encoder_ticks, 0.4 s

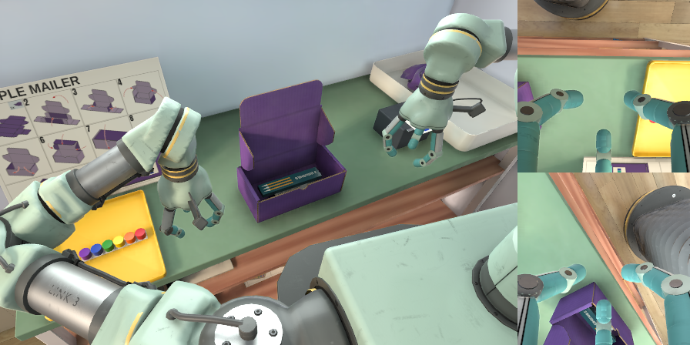R joints 110 49 -97 124 -109 109 90, 393 -212 177, 0 0 -100, -64 77 0, 45, tips 0 -31 147, 26 15 147, -26 15 147. L joints 72 56 -60 132 -142 138 151, 377 261 117, 4 1 -100, -65 76 -2, 51, tips 0 33 147, 29 -17 146, -29 -17 146. Torso joints 318. Base. Camera -33 234 665, 67 -18 -73, -26 -97 0
3301,2605,946,3464,803,3286,3075,45,0,-31,147,26,15,147,-26,15,147,2871,2682,1367,3549,428,3617,3769,51,0,33,147,29,-17,146,-29,-17,146,318,0,0,2048

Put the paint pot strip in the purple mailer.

3301,2604,945,3464,803,3286,3075,45,0,-31,147,26,15,147,-26,15,147,2845,2825,1366,3402,470,3518,3557,51,0,33,146,29,-17,146,-29,-17,146,318,0,0,2048
